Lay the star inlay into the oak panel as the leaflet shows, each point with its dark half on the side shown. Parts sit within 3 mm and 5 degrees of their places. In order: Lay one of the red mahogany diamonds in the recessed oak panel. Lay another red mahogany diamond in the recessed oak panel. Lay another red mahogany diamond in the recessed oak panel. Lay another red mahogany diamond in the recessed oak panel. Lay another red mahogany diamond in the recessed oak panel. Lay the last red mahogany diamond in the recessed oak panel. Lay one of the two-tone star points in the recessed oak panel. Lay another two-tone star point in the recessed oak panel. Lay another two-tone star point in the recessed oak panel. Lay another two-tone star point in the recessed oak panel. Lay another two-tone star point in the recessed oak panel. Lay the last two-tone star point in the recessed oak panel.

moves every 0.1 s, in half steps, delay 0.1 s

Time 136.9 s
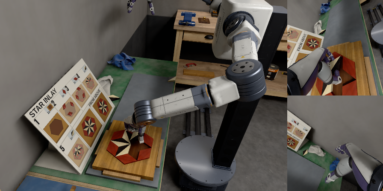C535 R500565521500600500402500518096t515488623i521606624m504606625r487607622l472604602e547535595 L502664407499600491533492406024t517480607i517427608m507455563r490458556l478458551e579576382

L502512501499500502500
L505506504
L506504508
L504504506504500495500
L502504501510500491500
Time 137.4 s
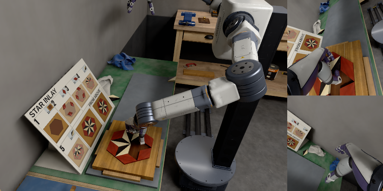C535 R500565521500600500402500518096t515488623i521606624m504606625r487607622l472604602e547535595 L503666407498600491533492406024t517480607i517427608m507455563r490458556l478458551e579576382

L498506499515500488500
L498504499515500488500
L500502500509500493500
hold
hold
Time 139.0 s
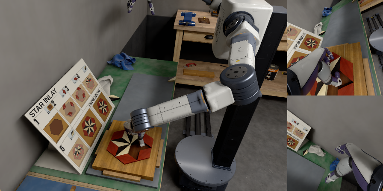C535 R500565521500600500402500518096t515488623i521606624m504606625r487607622l472604602e547535595 L503667408506600500533498406031t516485607i517422608m507455564r490458556l478458551e576580383

L491466526499498504500m500501505r500500504
L481464553498496506500t500499500i499501500m500501507r500501503l501502505
L475472582498496506500m500501507r500501506l500501504
L473486601498496506500m500500505l500501503
L474496610500496506500m499500503r500501504l500500502e475514510
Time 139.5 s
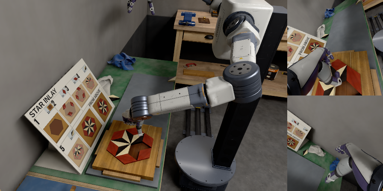C535 R500565521500600500402500518096t515488623i521606624m504606625r487607622l472604602e547535595 L500659420503600499536498407029t516484607i516422608m507457571r490459562l478460556e576579383

L476498612500496506500m499500502r500500502
L479500614500496506500r500500502l501500502
L481500614498494506500m500500501
L481500614498494506500l500500502
L477500613498496506500
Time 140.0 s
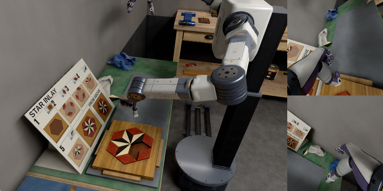C535 R500565521500600500402500518096t515488623i521606624m504606625r487607622l472604602e548535595 L494659445498600498539499408029t516484607i516422608m506457574r490460566l479461558e569584386

L472500611497496508500l500500501
L464500608497496508500
L457500604500496506500
L445500597500494506500e433530563
L432506586498494506500
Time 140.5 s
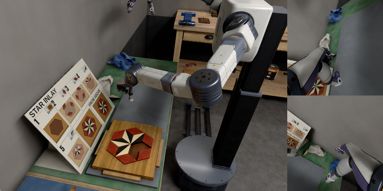C535 R500565521500600500402500518096t515488623i521606624m504606625r487607622l472604602e547535595 L485659475493600496543499410029t516484607i516422608m506457574r490460566l479461559e552595401

L421512574497496508500
L425530552497496508500
L436542533497496508500
L459546513498496506500
L482540504499496504500
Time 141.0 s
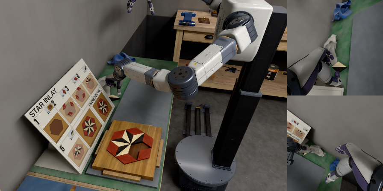C535 R500565521500600500402500518096t515488623i521606624m504606625r487607622l472604602e547535595 L468664489488599493546500411029t516484607i516422608m506457574r490460566l479461559e541601415

L494524500499498504500
hold
hold
hold
L498518495
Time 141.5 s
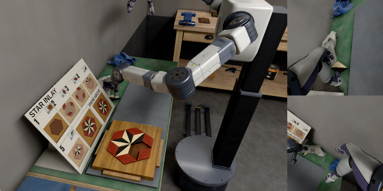C535 R500565521500600500402500518096t515488623i521606624m504606625r487607622l472604602e547535595 L465670490486599492547500412029t516484607i516422608m506457574r490460566l479461559e540603418

L496532492500498500500
L496536494
L496524499
L498514499
hold
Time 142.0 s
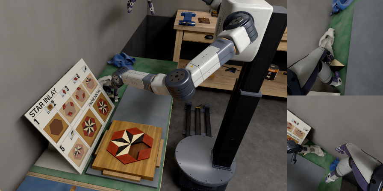C535 R500565521500600500402500518096t515488623i521606624m504606625r487607622l472604602e547535595 L465676489486599492548500412029t516484607i516422608m506457574r490460566l479461559e541606419

hold
hold
Lt501496499i501505500
hold
Lt501494500i501505500
Lt500499500i500501500
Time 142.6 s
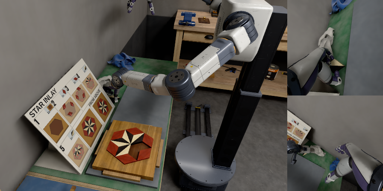C535 R500565521500600500402500518096t515488623i521606624m504606625r487607622l472604602e547535595 L465676489486599492548500412024t516481606i517426608m506457574r490460566l479461559e541606420

Lt500497499i500504498m500500499r500500499l500500499
Lt500494498i501508497m500500497r500500497l500500497
Lt501491498i502510497l501500497
Lm500500497r500500497
L500494500t501490498m500500497r500500497l501499498
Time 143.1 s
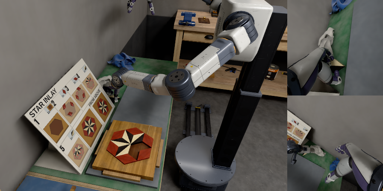C535 R500565521500600500402500518096t515488623i521606624m504606625r487607622l472604602e547535595 L465676489486599492548500412024t516480606i517427607m506457571r490460563l479461557e541606420

L500480500i501509497m500500497l501499498
L506458494502502501500m500500497r500500497l500500498
L519438483502504501500m500500497r500500497l500500498
L522442480e513466458
L514466486m501500497r500499497l500499498
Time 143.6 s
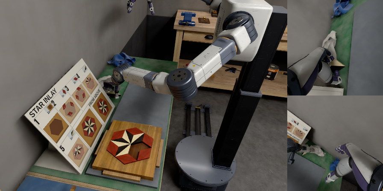C535 R500565521500600500402500518096t515488623i521606624m504606625r487607622l472604602e547535595 L467666486485599493547501411023t517480607i517427607m506457566r491460559l479460553e543601413

L504492495500502500500
hold
Lm500499498r499499499l500499499
hold
hold
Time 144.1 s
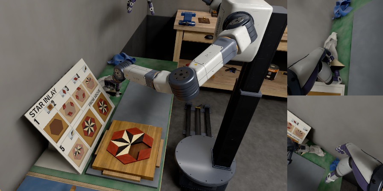C535 R500565521500600500402500518096t515488623i521606624m504606625r487607622l472604602e548535595 L468665486485599493546501411024t517480607i517427607m507456563r490458556l478458551e543600412

L503486499r500498499
L503474491
L514472465502502501500
L529482434502504501500
L541492406501504503500
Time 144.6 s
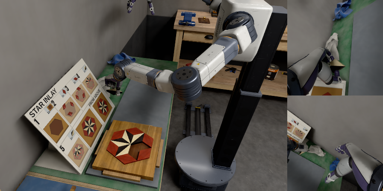C535 R500565522500600500402500518096t515488623i521606624m504606625r487607622l472604602e548535595 L470661481485599494545501411024t517480607i517427607m507456563r490457556l478458551e544598409

L547496391501504503500
L548500388502504501500
L548500388502506501500
L547500389502506501500
L548500388502504501500
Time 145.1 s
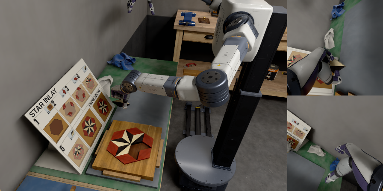C535 R500565521500600500402500518096t515488623i521606624m504606625r487607622l472604602e547535595 L481660454483598496541503409024t517480607i517427607m507456563r490457556l478458551e561590392

L548500388502504501500
L549500386501504503500
L548500388501506503500
L548502388502506501500
L549502390502506501500
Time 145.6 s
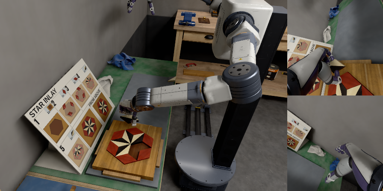C535 R500565521500600500402500518096t515488623i521606624m504606625r487607622l472604602e547535595 L495660423481598498537506407024t517480607i517428607m507456563r490457556l478458551e580576381

L547500389
L543504401501504503500
L537508413501504503500
L526516437502506501500
L517520457
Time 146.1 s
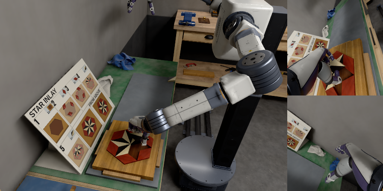C535 R500565521500600500402500518096t515488623i521606624m504606625r487607622l472604602e547535595 L505661400479598500533508406024t517480607i517428607m507456563r490457556l478458551e585568380

L509516482
hold
hold
hold
L500508500
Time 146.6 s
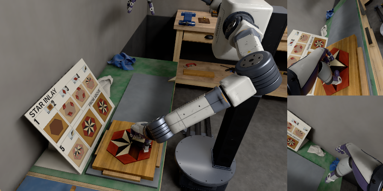C535 R500565521500600500402500518096t515488623i521606624m504606625r487607622l472604602e548535595 L506663397479598501533508406024t517480607i517428607m507456563r490457556l478458551e585569380

L501514498500498500500
L503516499
L503510499
L506506500
L509504499
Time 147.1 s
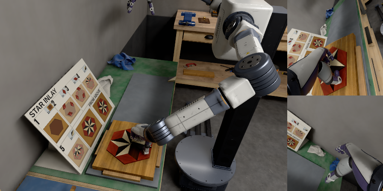C535 R500565521500600500402500518096t515488623i521606624m504606625r487607622l472604602e548535595 L506666397479598501534508406024t517480607i517428607m507456563r490457556l478458551e584570380

L506504500500500494500
L504506501498500487500
L502506501496500482500
L500506500496500482500
L500504500498500487500
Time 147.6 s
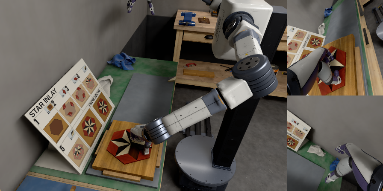C535 R500565521500600500402500518096t515488623i521606624m504606625r487607622l472604602e548535595 L507667397489599499534502406024t516480607i517427608m507456563r490457556l478458551e583572380

hold
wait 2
Lt501495498i501505499
Lt499500500i500501500
Lt500502500i500498500
Lt498504501i499496500
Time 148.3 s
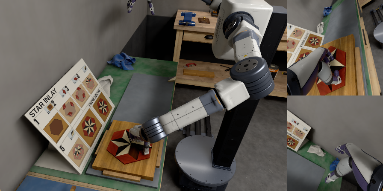C535 R500565521500600500402500518096t515488623i521606624m504606625r487607622l472604602e547535595 L507667397492600499534502406024t515480607i517427608m507456563r490457556l478458551e582573380

Lt498504501
Lt499503500i500497500
hold
hold
L500492500t501500500
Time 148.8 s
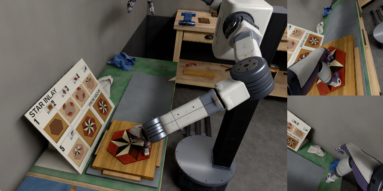C535 R500565521500600500402500518096t515488623i521606624m504606625r487607622l472604602e547535595 L507667397492600499534501406031t514485607i516422608m507456563r490457556l478458551e582573380

L500478500
L505468517t501500500m500501504r500501502l500501501
L514464545501502498500t501500500m500501507r500502506l500501503
L525470574m500501508r500502504l501503504
L531480598501502498500m499500506r500503504l501502505
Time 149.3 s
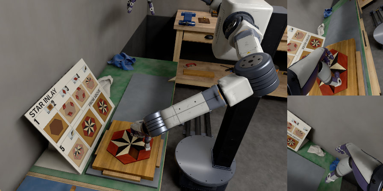C535 R500565521500600500402500518096t515488623i521606624m504606625r487607622l472604602e548535595 L509661403493600499534501406030t515485607i516422608m507457568r490458559l478459553e585567380

L536492610m499500504r500502504l500500503
L536498614501502498500t500499500m500500503l500500503
L536500614l500500503
L536500614r500500502l500500502
L536498614501502498500
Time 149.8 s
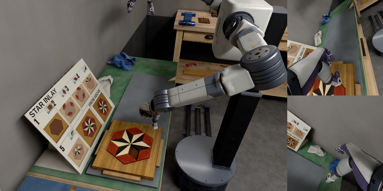C535 R500565521500600500402500518096t515488623i521606624m504606625r487607622l472604602e548535595 L517659427494600498532500405029t516484607i516422608m506457574r490461564l478461558e586564379

L536500614r500499501
L536500614r500499501
L536500616503500499500
L534498614e470558513
L534500614501502498500e462566518
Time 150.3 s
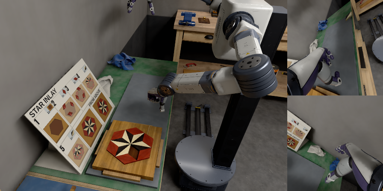C535 R500565521500600500402500518096t515488623i521606624m504606625r487607622l472604602e548535595 L527659456495600499531500405029t516484607i516422608m507457574r490460566l478461559e583573380

L536500614501502498500
L536502614
L536500614501500498500
L536500614
L536500614501500498500
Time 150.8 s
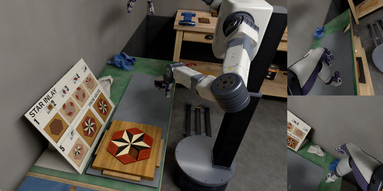C535 R500565521500600500402500518096t515488623i521606624m504606625r487607622l472604602e547535595 L536659485497600499530501405029t516484607i516422608m507457574r490460566l478461559e572593388

L536500614501502498500
L536498614
L536498614
L536500614501502498500
L536502614
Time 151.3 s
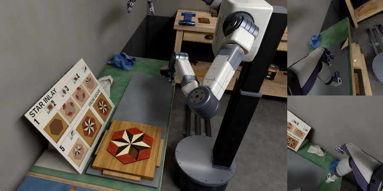C535 R500565521500600500402500518096t515488623i521606624m504606625r487607622l472604602e547535595 L545659514498600500529500404029t516484607i516422608m507457574r490460566l478461559e561619409

L534510607
L531520593501502498500e486546599
L522528569
L513534541
L507530517
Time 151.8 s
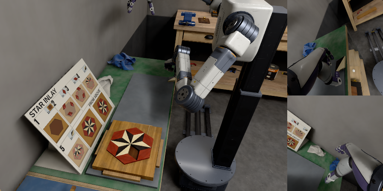C535 R500565521500600500402500518096t515488623i521606624m504606625r487607622l472604602e547535595 L553663539500600500528500404029t516484607i516422608m507457574r490460566l478461559e556633435

L502516505
L500504500500500500500
L500500500
hold
L500502500
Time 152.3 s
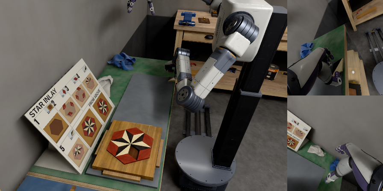C535 R500565521500600500402500518096t515488623i521606624m504606625r487607622l472604602e547535595 L553666542500600500528500404029t516484607i516422608m507457574r490460566l478461559e558635437

L498516499
L499530497500498500500
L499534497
L500526500
L498514499
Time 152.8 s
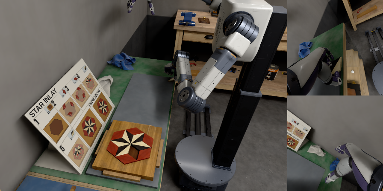C535 R500565521500600500402500518096t515488623i521606624m504606625r487607622l472604602e547535595 L553671541500600500529500404029t516484607i516422608m507457574r490460566l478461559e560636436

hold
L500500500
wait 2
Lt501494499i500505500
hold
Li500505500
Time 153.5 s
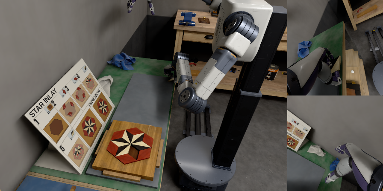C535 R500565521500600500402500518096t515488623i521606624m504606625r487607622l472604602e547535595 L553673541500600500529500404025t516481607i516425608m507457574r490460566l478461559e560636436

Lt500502500i500501500
Lt500498499i501504498m500500499r500500499
Lm500500497r500500497l501500498
L500494500t500496499
L500480500501498498500m500500497r500500497l501500497
L497460490503492499500t500495499i500504499m500500497r500499498
L490442475503486499500i500505499r500499498l500500498
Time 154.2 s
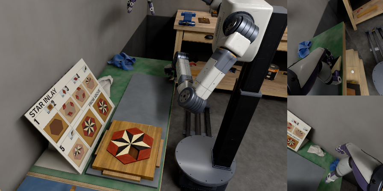C535 R500565521500600500402500518096t515488623i521606624m504606625r487607622l472604602e547535595 L553670541501600500530500405023t516480606i517427607m507457570r490460563l479461556e560635436

L481442447503480497500t501493499i501507499m500500497r500499498l500499498
L468456417503478497500
L462478396501480496500t501492498i501508498m500499498r500499497l500499498
L461490389501480496500t501491497i501509497m500499498
L461498389504480495500
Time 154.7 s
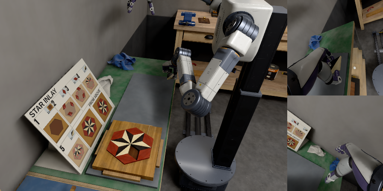C535 R500565521500600500402500518096t515488623i521606624m504606625r487607622l472604602e547535595 L547660523503600503545502411023t516480607i517427608m507456567r490458559l479459554e563626416

L461500389503480497500t501489497i502510497m500499498r499499498l500499498e539416389
L459500388503478497500
L459500388503478497500t500489497m500499498r499499498
L459502386503478497500
L459502386503480497500
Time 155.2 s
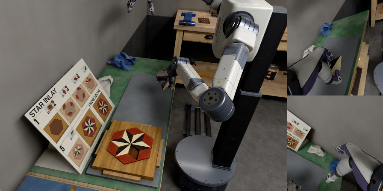C535 R500565521500600500402500518096t515488623i521606624m504606625r487607622l472604602e547535595 L536660495505600507561503421024t517480607i517427608m507455564r490457557l478458551e574603391

L459500388503480497500
L459500388505480498500
L459500388504478499500
L459500388504478499500
L461500389503480499500
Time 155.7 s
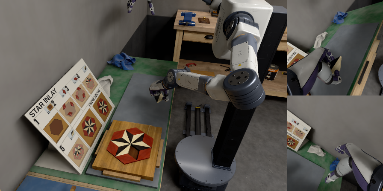C535 R500565521500600500402500518096t515488623i521606624m504606625r487607622l472604602e547535595 L527660470505599511573504432024t516479607i517427608m507455563r489457556l478458551e581581382

L461502387503480497500
L463502394503480497500
L465500405504482499500
L470500417502484501500
L470500417502484501500e513482498
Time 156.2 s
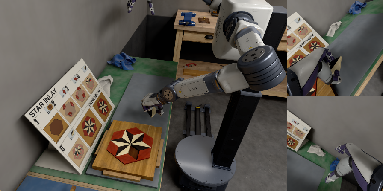C535 R500565521500600500402500518096t515488623i521606624m504606625r487607622l472604602e547535595 L518660443504599515584505446024t516479607i517427608m507455563r489457556l478458551e585564380

L470500415503484499500e516496497
L468498410504484499500e516502497
L467500401504482499500e511504498
L464502392504480499500
L461500389504480499500
